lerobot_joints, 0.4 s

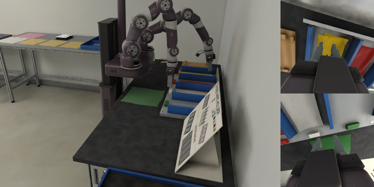R joints -23 18 25 129 0 8 26, 297 -90 956, -1 0 -100, -5 -100 0, 42. L joints 21 63 -14 94 8 25 -24, 551 361 930, 21 2 -98, 6 -100 0, 30. Torso joints 777. Base. Camera 465 -1498 1567, -23 87 -44, 97 26 0
{"right_j1.pos": -22.7, "right_j2.pos": 18.3, "right_j3.pos": 24.9, "right_j4.pos": 128.7, "right_j5.pos": 0.1, "right_j6.pos": 8.4, "right_j7.pos": 25.7, "right_grip.pos": 45, "left_j1.pos": 20.7, "left_j2.pos": 63.4, "left_j3.pos": -13.5, "left_j4.pos": 93.9, "left_j5.pos": 7.9, "left_j6.pos": 24.8, "left_j7.pos": -24.0, "left_grip.pos": 31, "t1.pos": 777.4, "forward.pos": 0.0, "left.pos": 0.0, "turn_left.pos": 0.0}

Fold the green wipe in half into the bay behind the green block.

{"right_j1.pos": -22.7, "right_j2.pos": 18.4, "right_j3.pos": 25.1, "right_j4.pos": 128.6, "right_j5.pos": 0.1, "right_j6.pos": 8.1, "right_j7.pos": 25.7, "right_grip.pos": 45, "left_j1.pos": 14.9, "left_j2.pos": 57.3, "left_j3.pos": -13.2, "left_j4.pos": 98.7, "left_j5.pos": 2.6, "left_j6.pos": 31.2, "left_j7.pos": -16.7, "left_grip.pos": 37, "t1.pos": 777.4, "forward.pos": 0.0, "left.pos": -0.1, "turn_left.pos": 0.0}
